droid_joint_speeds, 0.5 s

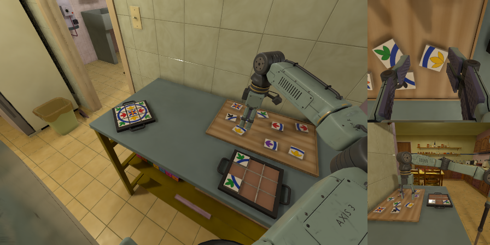R joints 31 99 -84 82 99 -98 -44, 793 108 74, -2 0 -100, -99 -10 2, 58. Torso joints 592. Base. Head 34 43. Camera 224 47 529, 61 41 -68, 56 -83 0

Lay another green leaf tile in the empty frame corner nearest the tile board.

[-0.35, -0.04, -0.05, -0.68, -0.12, 0.00, -1.10, 0.51, -0.002, 0.000, 0.000, 0.000, 0.00, 0.00]
